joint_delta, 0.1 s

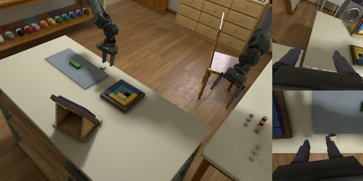R joints -22 49 -39 112 -20 -57 -91, 185 -259 95, 12 -3 -99, -24 -97 0, 47. L joints -43 67 -1 108 -8 1 -120, 387 403 252, 68 -36 -64, -36 -92 13, 94. Torso joints 786. Base. Camera 1255 178 939, -72 -16 -68, -30 95 10

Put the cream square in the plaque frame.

R465534547477405567551500 L499500501500500500500500 B500500500
